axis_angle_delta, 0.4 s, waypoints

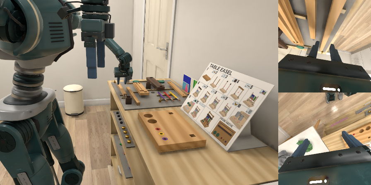R 303 -265 353, 0 0 -100, 0 100 0, 110. L 304 543 75, -13 52 -84, -97 -25 0, 36. Base. Camera 411 -822 483, 1 94 -33, 100 1 4

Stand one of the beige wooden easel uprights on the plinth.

right position: 0.0 0.0 0.0
left position: -0.1 0.1 -4.4; rotation: -0.76 0.42 -0.50 0.1
base: 0.0 0.0 0.0
